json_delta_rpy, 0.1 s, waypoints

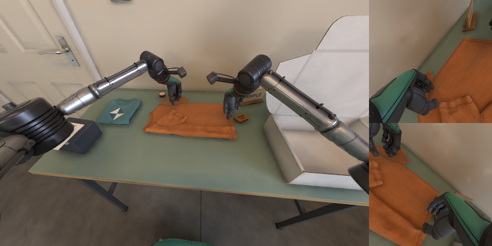R 599 -111 69, -14 -1 -99, 99 1 -14, 30, tips 15 24 124, 21 69 125, 4 69 125, -13 70 122, -28 72 109. L 685 120 59, -9 0 -100, -94 34 8, 23, tips 15 -28 124, 21 -66 125, 4 -66 125, -12 -66 122, -28 -68 109. Base. Head 7 33. Camera 178 10 425, 70 10 -71, 11 -99 -2

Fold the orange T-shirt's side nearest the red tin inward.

{"right": {"position": {"x": -0.4, "y": 0.0, "z": 0.4}, "rotation": {"roll": -0.4, "pitch": 0.6, "yaw": -0.1}, "thumb": {"thumb_x": -0.1, "thumb_y": 0.1, "thumb_z": 0.0}, "index": {"index_x": 0.0, "index_y": -0.5, "index_z": -0.1}, "middle": {"middle_x": 0.1, "middle_y": 0.7, "middle_z": 0.3}, "ring": {"ring_x": 0.0, "ring_y": 0.1, "ring_z": 0.0}, "little": {"little_x": 0.1, "little_y": 0.1, "little_z": 0.0}}, "left": {"position": {"x": 2.4, "y": -0.1, "z": 3.2}, "rotation": {"roll": 0.0, "pitch": -1.1, "yaw": 0.0}, "thumb": {"thumb_x": -0.2, "thumb_y": 0.3, "thumb_z": -0.1}, "index": {"index_x": 0.4, "index_y": 0.6, "index_z": 0.2}, "middle": {"middle_x": 0.0, "middle_y": -0.2, "middle_z": 0.1}, "ring": {"ring_x": 0.0, "ring_y": -0.2, "ring_z": 0.1}, "little": {"little_x": 0.1, "little_y": -0.1, "little_z": 0.0}}, "base": {"forward": 0.2, "left": 0.5, "turn_left": 0.0}}
